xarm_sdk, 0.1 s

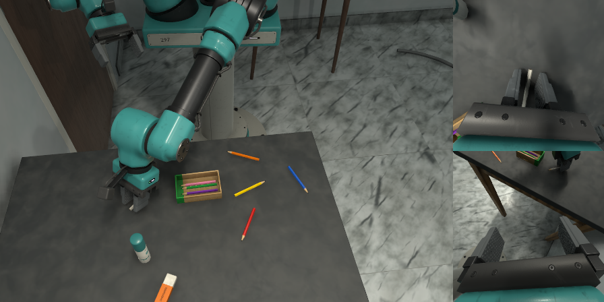R 451 -233 950, 69 42 -59, 64 -74 22, 94. L 813 -178 819, 30 -17 -94, -61 -79 -5, 26. Camera 1254 27 1564, -61 1 -79, 2 100 -1
right.set_servo_cartesian([451.5, -233.0, 949.9, 159.6, -50.8, 56.9])
right.set_gripper_position(850)
left.set_servo_cartesian([813.2, -177.8, 818.6, -177.0, -19.8, -38.3])
left.set_gripper_position(240)

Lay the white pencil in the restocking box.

left.set_servo_cartesian([813.2, -177.8, 818.4, -177.0, -19.8, -38.3])
left.set_gripper_position(5)
